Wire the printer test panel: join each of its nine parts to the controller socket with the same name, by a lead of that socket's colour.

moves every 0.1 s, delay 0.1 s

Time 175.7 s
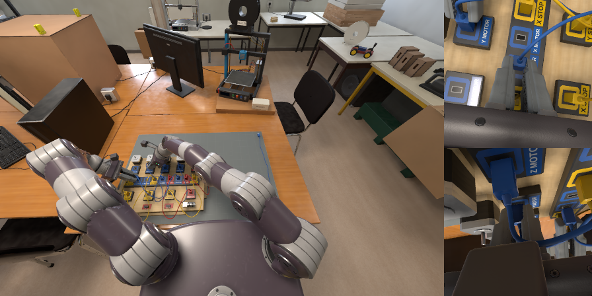C551 R410672358435576497504500400014e495608315 L398673339563578502503500400013e399582306

hold
L501508500
R501513498
hold
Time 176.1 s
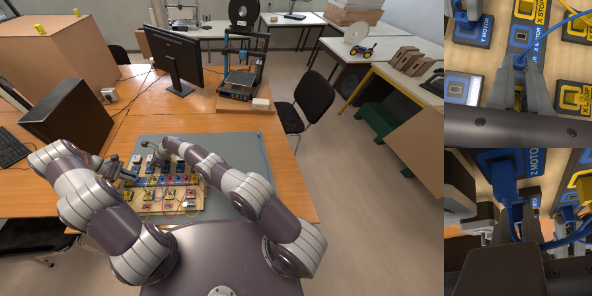C551 R410672358434575497505500400014e495608315 L398674339563577502503500400013e399582306

hold
hold
R501509499 L501505500
R501505499 L501502500
R501501499 L501500500
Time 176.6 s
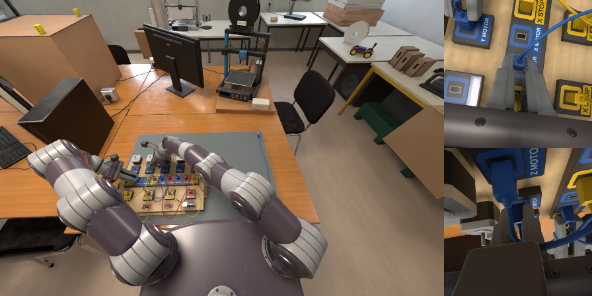C551 R410672357435576497504500400014e495608314 L398673339563577502503500400013e400581305

R501497499 L501497500
hold
R501496498
hold
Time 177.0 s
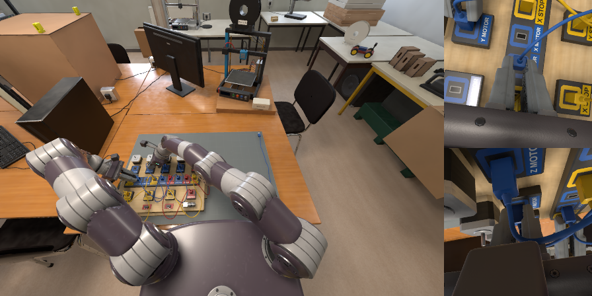C552 R411672357436577497504499400014e496606313 L399673338563578501503499400013e401580304

hold
R502498498500500500500 L501498499500500500500
hold
hold
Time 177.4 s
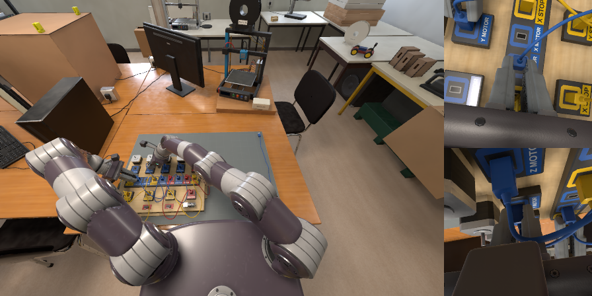C552 R411672356437577497504500400014e496606313 L399673337563578501503499400013e401580304

hold
R502498499500500501510 L502498499500500500510
hold
hold
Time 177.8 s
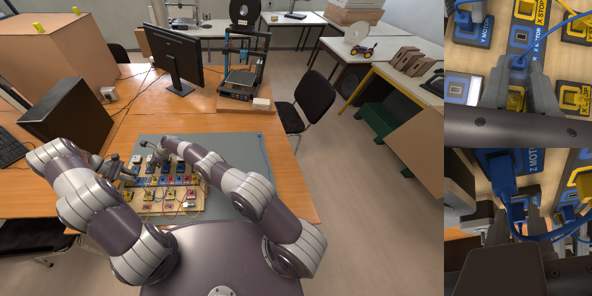C552 R411671357436577497504500400024e496606313 L399673338563578501503499400023e401580304

R502495498 L499495499501500501500
R504488499500500498500 L497488500501500502500
R510478500501500496500 L499478499500499503500
R517471502503500494500 L503471497499498505500
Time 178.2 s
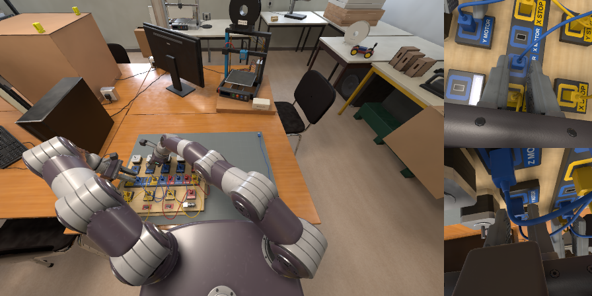C552 R413667356438579498504500400024e497601312 L399669338561579502503500400023e403576303

R528468505506499492500 L512468495497494505500
R538470508509499489500 L523468494496490505500
R548474511512499487500 L536472492494487504500
R555479514514499487503 L546477491492484504503
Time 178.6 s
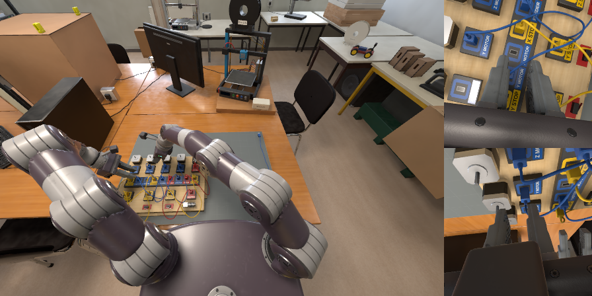C552 R426655360449586507506511401024e502584310 L407657336554584505516495401023e412560298

R558482515515500487500 L551480490491483503500
R558483515515500487500 L551481489492483501503
R558484515515500487500 L551481489492482500500
R558486515513499487500e524478489 L552481489491482500500
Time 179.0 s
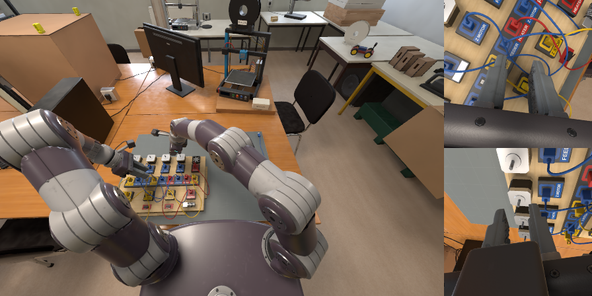C552 R450649367464590526509531405027e512569304 L427649332549587507541485410028e428547292

R558491514510496488500e524485492 L552481489491483500500
R559495513506492489500 L553482489491483499500
R559499512503488489500 L553487490491484500500
R559503511500486489500 L553494490490486501500
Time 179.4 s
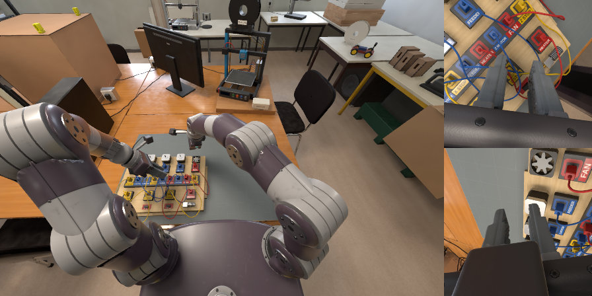C552 R473646372475591532524538411027e522563303 L448642328546588508561475425028e443538283

R560505511499484489500 L552503491490488503500
R560505511500484490500 L551512492489490505500
R560505511501484490500 L551519492488491506500
R560505511501483489500 L551522491487492506500
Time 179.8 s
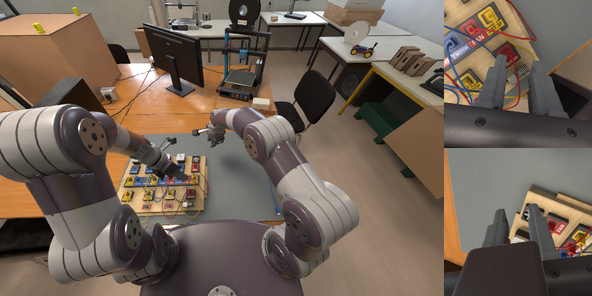C552 R497648377481594527549533419027e531561305 L469646324538592500574470440028e452537283

R560504512502483489500 L551523491487492506500
R559504512502483489500 L551523492487493505500
R560504512503483489500 L552524491486493505500
R559504512504483490500 L552524491486493504500
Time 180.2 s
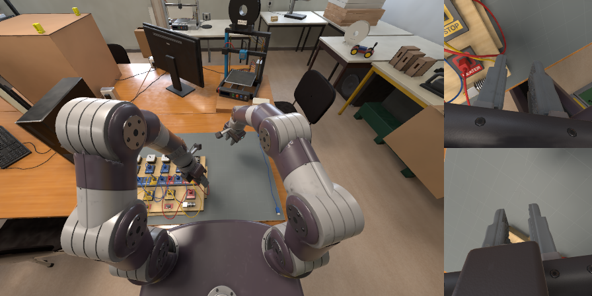C552 R521650382489596526571526435027e540561308 L489656321530594486583467454028e464542294

R558504513505483490500 L551522491487492504500
R558503514505483490500 L552520490487492504500
R558503516505483490500 L553517490489493504500
R557502518505483490500e523511509 L553514489491493505500
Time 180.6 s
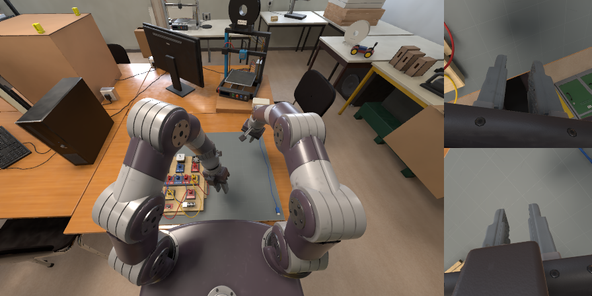C552 R544652388494595530588520456027e549562310 L510665317525593472589467469028e479551303

R557502520505483490500e523513511 L554510488493492506500
R556502522506483490500e523514511 L555507487495492507500
R556501522506483491500e524516512 L555505486496492508500
R555502522506483491500 L554505485496492508500
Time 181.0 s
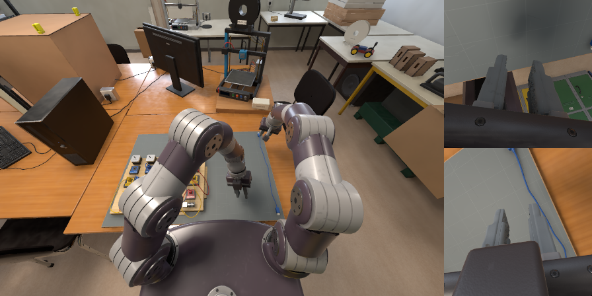C552 R567653397498593536597510480027e558568315 L531668312517593467595476482028e495558302

R551501520507485492500 L555504486496492508500
R543501518507487493500 L554504486495492508500
R532499514505490495500 L552505486495492508500
R521499509503493496500 L549506486494492507500
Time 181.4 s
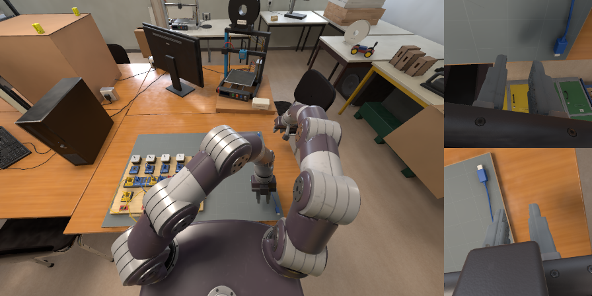C552 R585653404498590543600502500027e567574318 L553670307509593463599488494028e509568299

R511499504502496498500 L540508488494494506500
L530511490494495505500
R500499499501500499500 L518511494495497503500
L508509496496499501500
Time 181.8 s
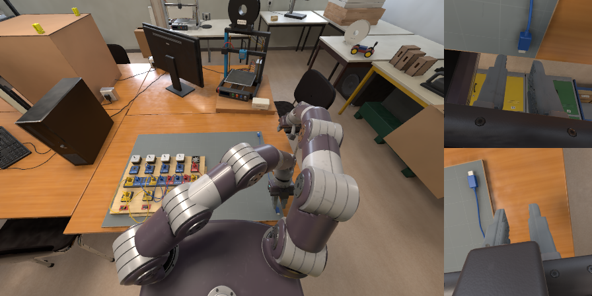C552 R588653405498590544600501503027e568575319 L566674303504590456600497502028e517580299

L502505498
hold
hold
L500500499500499500500
hold
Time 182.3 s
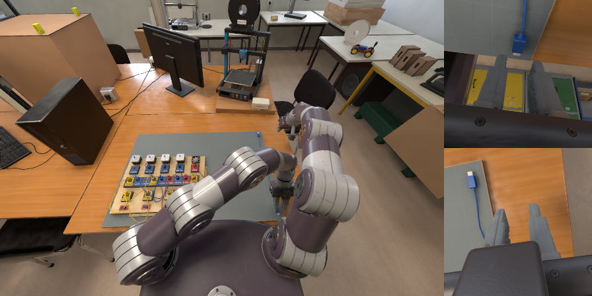C552 R588653405499589545600500503027e568575319 L567676303504589455600497502028e518583299

L499499499
hold
hold
R498498499
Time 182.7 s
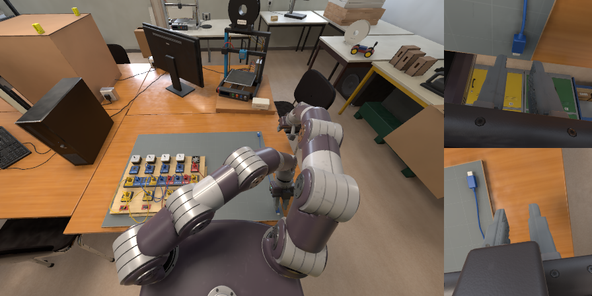C552 R588653405499589545600500503027e568575319 L567676303504589455600497502028e518583299

R497498500 L498499499
hold
R498499499
hold
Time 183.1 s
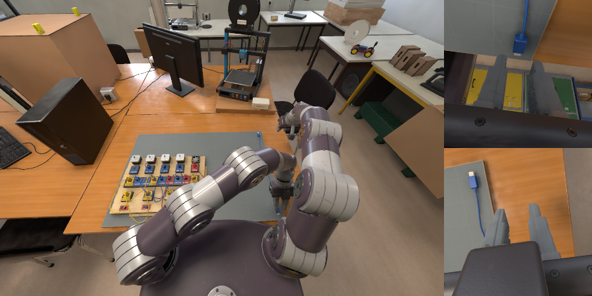C552 R587653405499589545600500503027e568575319 L567676303504589455600497502028e518582299

hold
L499500499498500500500
L499502500496501500500
L499504500492501500500
L498506500488500501500
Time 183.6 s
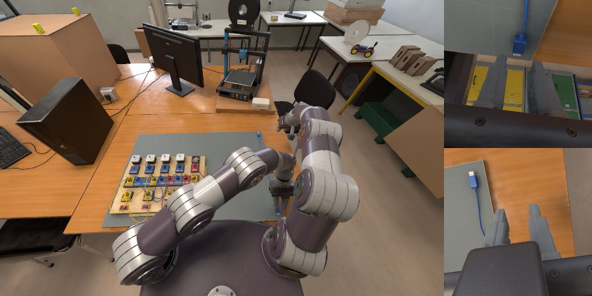C552 R587653405499589545600500503027e568575319 L567676303503586449600497502028e518586301

L499508500485500501500
L499509501484501501500
L499509501485501500500
L499508500487500500500
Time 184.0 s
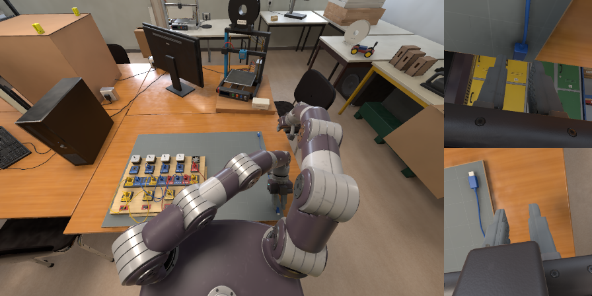C552 R587653405499589545600500503027e568575319 L567680304501573432600500501028e518604307

L499507500490500500500
L498506499492500500500
L498504499495500500500
L499502499497500500500
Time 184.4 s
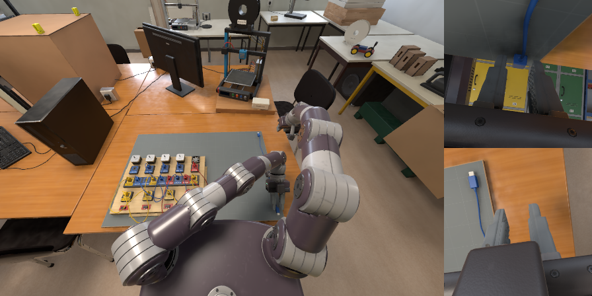C552 R587653405499589545600500503027e568575319 L567683304501565424600500501028e517618308

hold
hold
L498499498
L498499498500500499472
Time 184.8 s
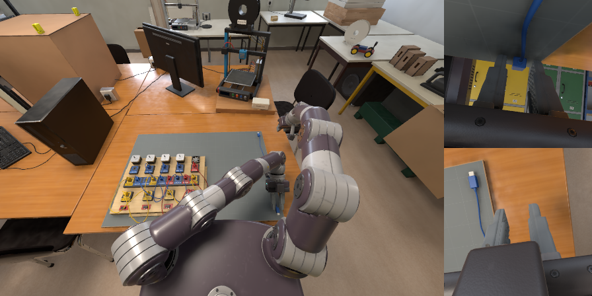C552 R587653405499589545600500503027e568575319 L567683304501564423600500501028e516622308

hold
hold
hold
R499499499 L499498499
R496501502 L499494501502499499500
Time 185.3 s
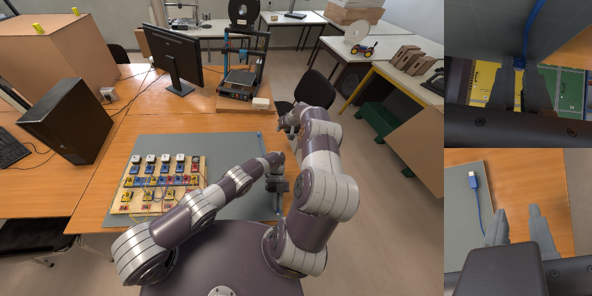C552 R587653405499589545600500503027e568575319 L567683304501564423600500501013e516621309

R491505505 L498488504504500498500
R484510510499500500500 L493481510506501495500
R478515514498500500500 L486478515508503492500
R471518519498500500500 L475477520510505489500
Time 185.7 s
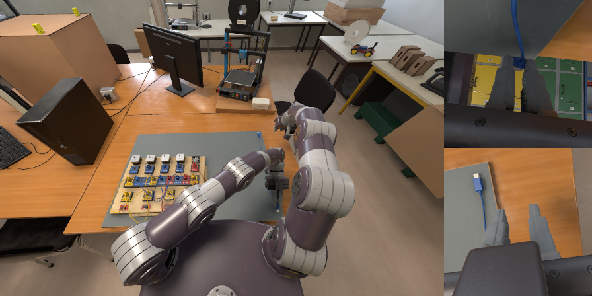C552 R581658410498590543600500503027e565579323 L564677308505569428600492500013e515604311

R468521521498500500500 L465479523511507488500
R467523521 L460483523510508488500
R470524520 L458487522509509488500
R476523516502500500500 L459489521508509488500
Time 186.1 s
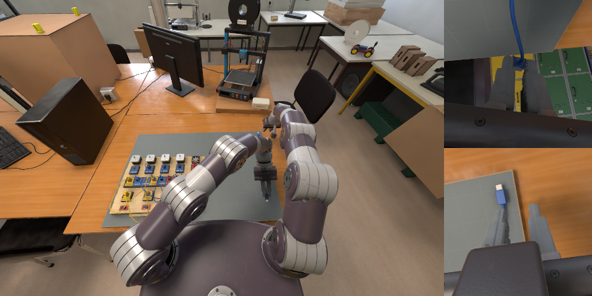C552 R569668418499591541600500503027e560590331 L550670317512577437596475488013e506583314

R482520512504500500500 L462490520507508488500
R490514506504500500500 L470492515505506491500
R496509502504500500500 L479494511503504494500
R499504500 L489497505502502497500
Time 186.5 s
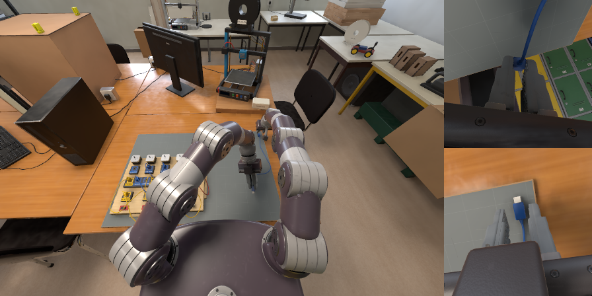C552 R564675422499590544600500503027e558596333 L538667324518579442590463478013e497575316

hold
L499499500
hold
hold
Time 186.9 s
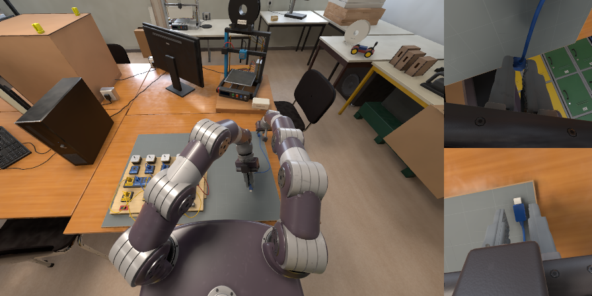C552 R564675422498589545600500503027e558596333 L536667325518579442590463477013e496575316

R499500499502500500500
R499501499505500500500
R499503498508500500500
R499503499511499500500
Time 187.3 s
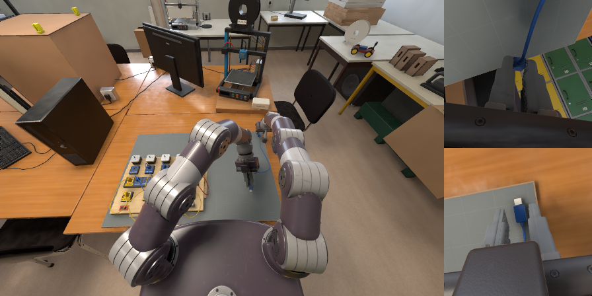C552 R564676422498586551600500503027e558596331 L536667325518579442590462477013e496575316

R499505499514499500500
R500506499516500500500
R500507498516501500500
R500507498514500500500
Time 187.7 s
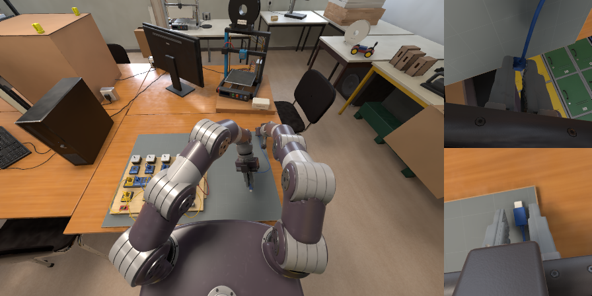C552 R564679422498574568600500503027e558601324 L536667325518579442590462477013e496575316

R500506498511500500500e499533479 Le500501502
R499505498508500500500e499524486 Le500500501
R499503498505500500500e500513494
R499502498
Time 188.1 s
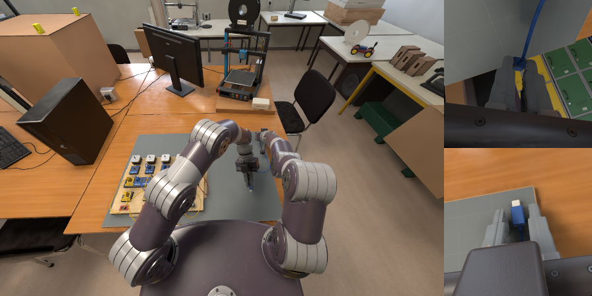C552 R564682422498565576600500503027e557611317 L536667325518579442590462477013e496575316

R500500499501500500500
hold
R499499499
R499499499500500500473
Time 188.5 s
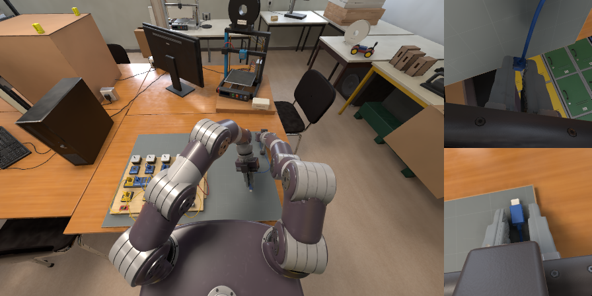C552 R564682422498564577600500503027e557611317 L536667325518579442590462477013e496575316

hold
hold
hold
hold
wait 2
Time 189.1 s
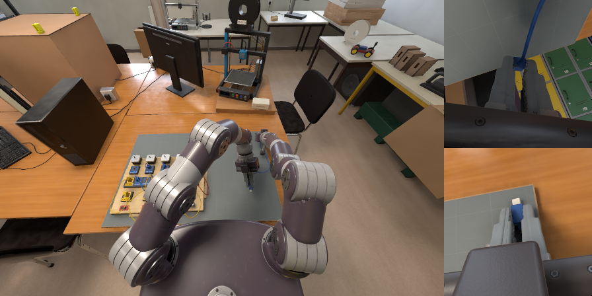C552 R564682422498564577600500503014e557611317 L536667325518579442590462477013e496575316

hold
R499493497499500500500 L496496499501501499500
R498487494497500500500 L492492500503502497500
R494477492495499501500e500461507 L485485501505503495500e495491498
R488468491494499503500e500473507 L480479501507504494500e483472492
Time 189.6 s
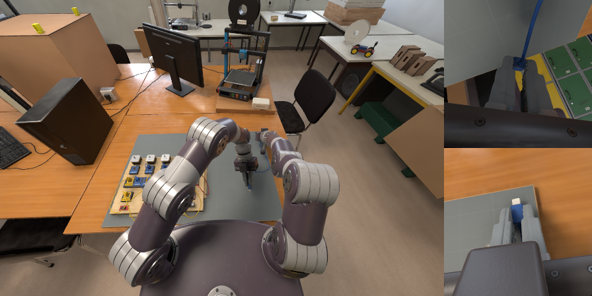C552 R563677420497567574600500503014e557603318 L533664325520581444588460473013e493570315

R479461491494498506500e496445507 L475474501509504492500e490481495
R472457492494498507500 L472471503511504491500
R465455493494497509500 L470470503511505490500
R461455496495496511500 L470467502510505490500
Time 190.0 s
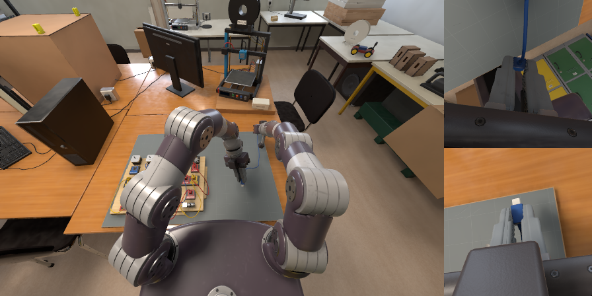C552 R553661418488572569599511506014e555582320 L523653327528585455580453462013e482557309

R460458498495496512500 L471468502508505490500
R459457498495496512500 L471468502508505489500
R459458498495496511500 L471469502507505489500
R459457498495496511500 L470470502507504489500
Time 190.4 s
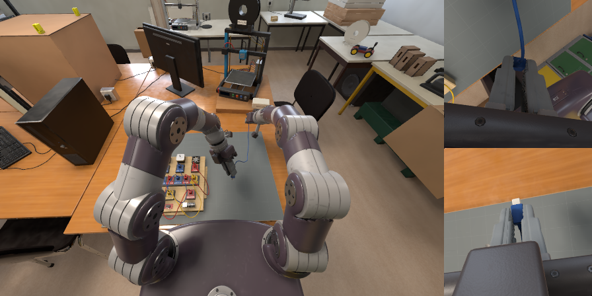C552 R537644417473573563596527510014e551569319 L511640328539584462569447451013e471546300

R459458497495496511500 L468474502507504492500
R459460495495497510500 L465478502508504494500
R458467491494499509500 L462483502510504498500
R457475485492501507500 L459487502511505500500
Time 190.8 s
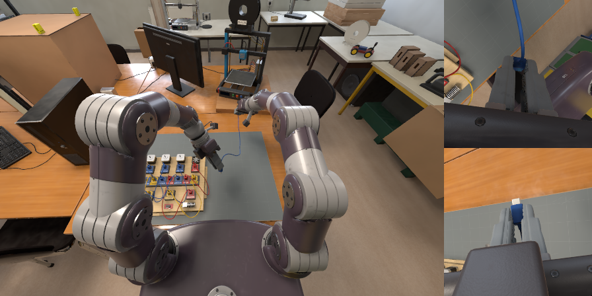C552 R520628415461573556591541510014e547562318 L497631329545584470561447441013e461540292

R457484477489504505500 L457490502512505501500
R456491471488506504500 L457492503512505501500
R455496468487507504500 L457493503512505501500
R455498466487507504500 L457493503513505501500
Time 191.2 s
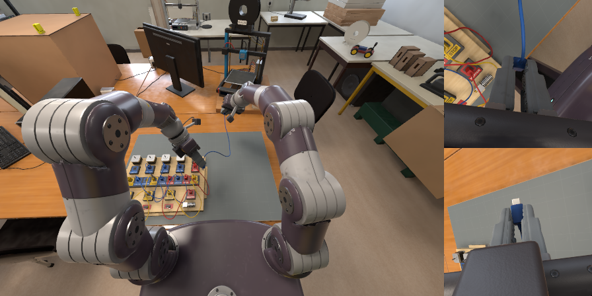C552 R502624404460579547588547496014e539556314 L480628331544588482556458429013e455536285

R456498466487508504500 L457492503513505501500
R455498465487508504500 L457491503513506500500
R455497466487507505500 L458491503513506499500
R454498466487507507500 L458491503513506499500
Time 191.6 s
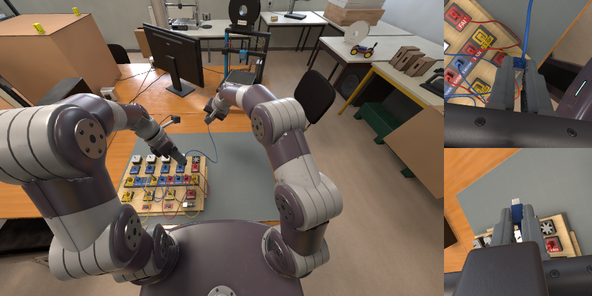C552 R483624391460584536584550477014e531553309 L462624332544590496550472418013e451535279

R454498466488508508500 L458491503513507499500
R454498465488508508500 L458491504513507498500
R455498467489508507500 L458491503513507497500
R457500468490509506500 L458490503513508497500
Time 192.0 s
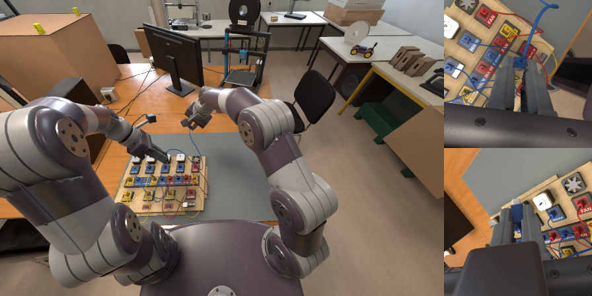C552 R464623377455585527575552459014e524552305 L445621334548587508540486410013e445535277

R462502471491511505500 L459490503512508496500
R466504473491513504500 L459491503512508496500
R469507475491514502500 L459493502512509496500
R470508475491515501500 L460496502511509497500
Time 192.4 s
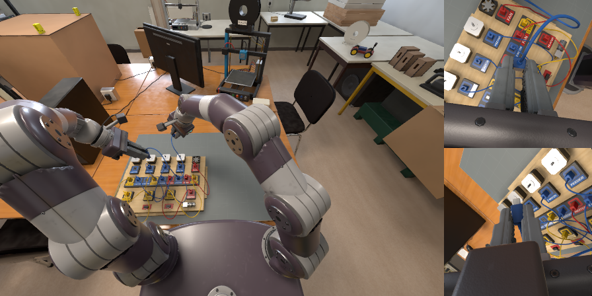C552 R449625366456586524563549440014e516553302 L428618335555582516529500404013e436537280

R471509476490516501500 L462503502508509498500
R471509476490517502500 L464510502506508499500
R472508477491517502500 L465518503504507502500
R472508476491517503500 L466524503502507504500
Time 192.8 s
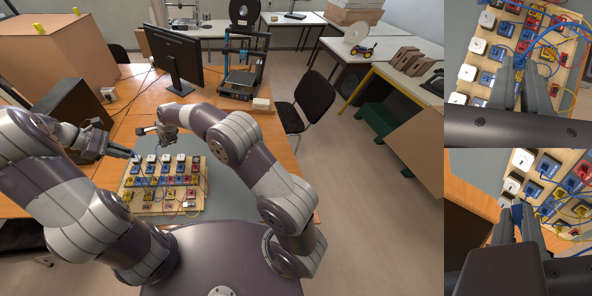C552 R436629356460589522546540421014e509557299 L413621336559579517517508402013e425544285

R471508476491517504500 L467527503501507505500
R471509476491517505500 L468528503501507505500
R471509477491516505500 L470529504501506504500
R472510477491516506500 L473530507500505503500
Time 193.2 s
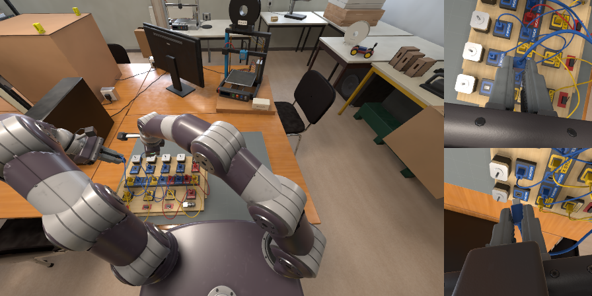C552 R424633347460589520523531408014e501561297 L399633338556582513507511401013e414553292

R474515480490514507500 L478531511499504502500
R476521484489510508500 L483532515497503501500
R480530489487506508500 L488534519495501500500
R484537493486503509500 L491535522495500499500
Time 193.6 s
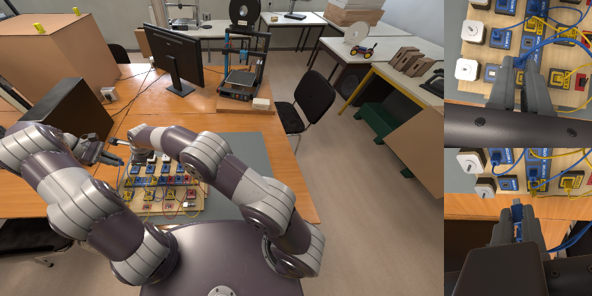C552 R414642340454588512506517402014e495569298 L391646344556583507502506400013e406566300

R488541496487501510500 L493536522495500497500
R493540498489500511500 L494535520496500496500
R498537499493499510500 L496533517498500495500
R501531500496500509500 L498530514500500495500
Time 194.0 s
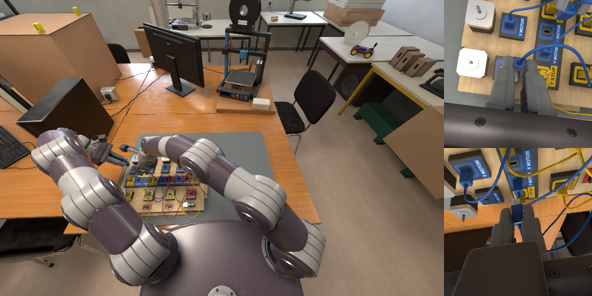C552 R409659339443582499504502400014e493581303 L389660352561580501502500400013e400586308

R503524500498500506500 L500524509500499496500
R504517499e503518502 L501518505500499497500e495526506
R504510499500500502500e503513501 L501512502
R503505500501500501500e501507501 L501507500
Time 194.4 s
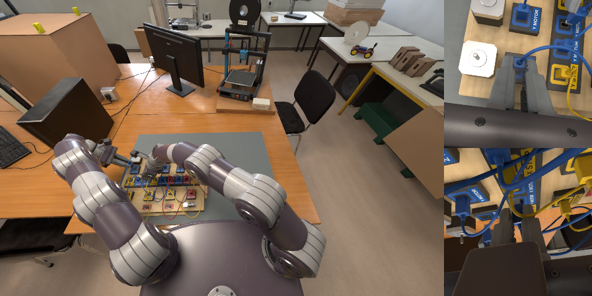C552 R410667339438578498504500400014e494587304 L388669355564577501502500400013e398597311

Re500503501
hold
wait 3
R502499499 L503499499
R503500499 L504499498
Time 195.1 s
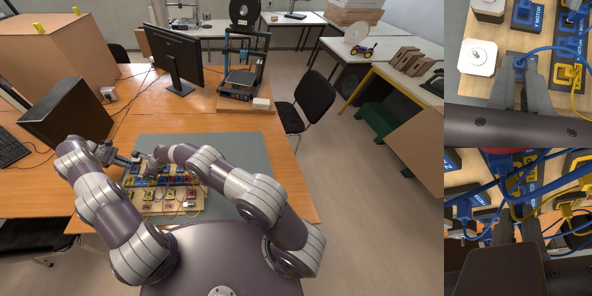C552 R410668339438578498504500400014e494587304 L388669355564577502502500400013e398598311

L503498498
R502499499
hold
hold
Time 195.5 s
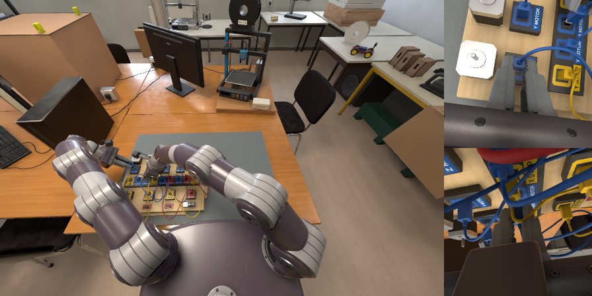C552 R411668339438578498504500400014e494587304 L389669354564577502502500400013e398597311

R501501499 L501501500
R502503499 L501504500
R502505499 L501505500
R501506500 L501505499
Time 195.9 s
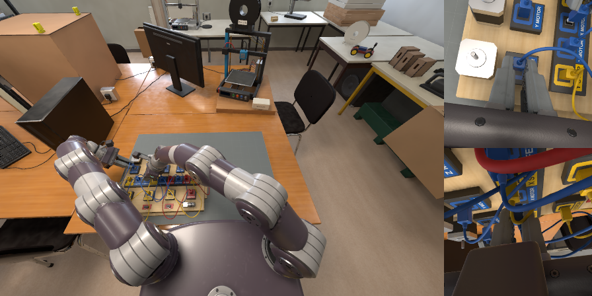C552 R411669339438578498504500400014e494588304 L388671355564577502502500400013e398599311

R501507500 L501505499
R501508500 L501507499
R501510499 L501509499
R501512499 L501510500
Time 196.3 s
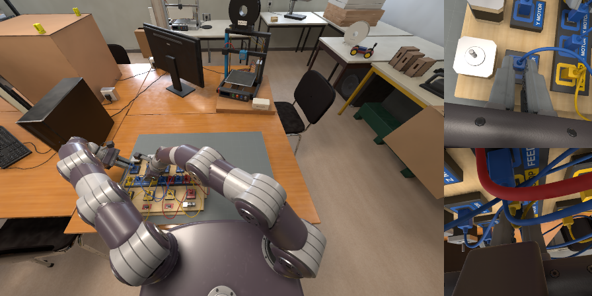C551 R410671340437578498504501400014e493590306 L388672355564576502502501400013e397601312

R501515499 L501512500
R500516499 L501513500
R501514499
R501513499
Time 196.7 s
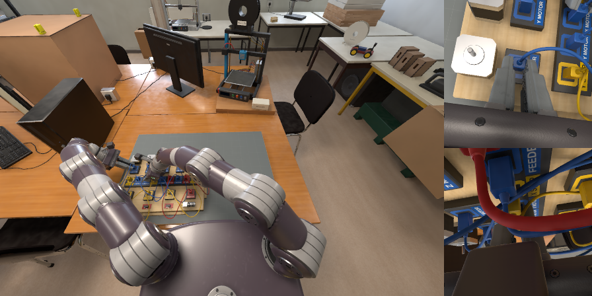C551 R410672340436577499504501400014e492591306 L387673356565576502503501400013e396603312

hold
hold
R501509499 L501507500
R501505499 L501504500
R501501499 L501501500
